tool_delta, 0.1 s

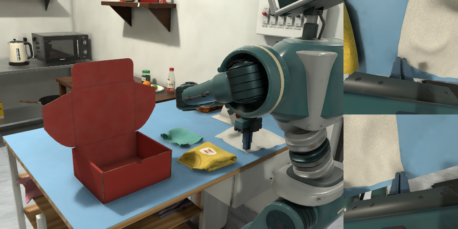R 533 548 1299, 3 100 -4, 84 -1 55, 2. L 324 548 1180, 3 100 -5, 84 1 55, 6. Base. Camera 570, 1 33 94, 100 -3 0

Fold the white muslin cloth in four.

R501494499500500500530 L501505499500499500527 B500500500
